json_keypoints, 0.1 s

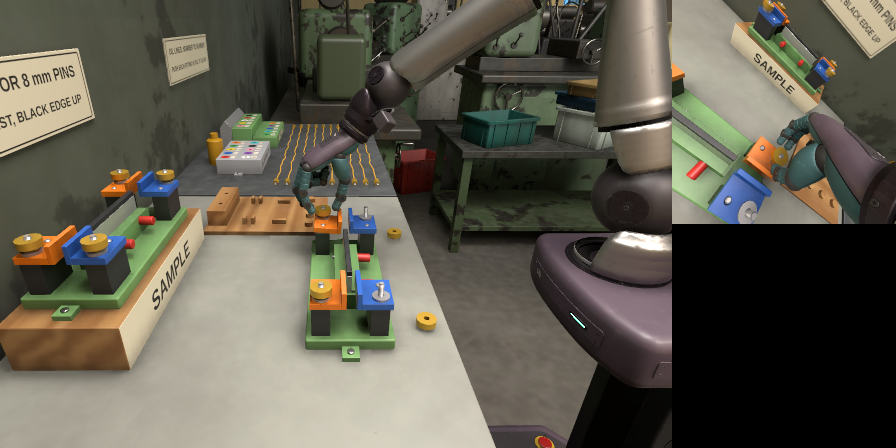R 505 -173 102, -1 -1 -100, 99 11 -1, 31, tips 15 25 124, 24 71 125, 6 70 126, -10 40 66, -22 39 59. Base. Camera 502 531 408, -3 -90 -44, -100 2 1
{"arm": {"points": [506.9, -171.8, 222.3, 480.1, -175.7, 102.6, 530.5, -169.9, 101.9], "thumb": [15.5, 24.8, 123.9], "index": [23.8, 70.7, 125.4], "middle": [5.8, 70.4, 125.7], "ring": [-9.9, 39.8, 65.6], "little": [-21.6, 39.4, 59.0]}, "base": [0.0, 0.0, 0.000]}

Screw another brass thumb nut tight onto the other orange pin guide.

{"arm": {"points": [506.1, -172.8, 222.8, 486.1, -190.7, 102.9, 525.3, -155.6, 102.7], "thumb": [14.8, 22.8, 124.2], "index": [23.8, 70.5, 125.6], "middle": [5.8, 69.5, 125.5], "ring": [-9.9, 40.0, 65.0], "little": [-21.4, 39.4, 59.0]}, "base": [-0.1, 0.0, 0.000]}
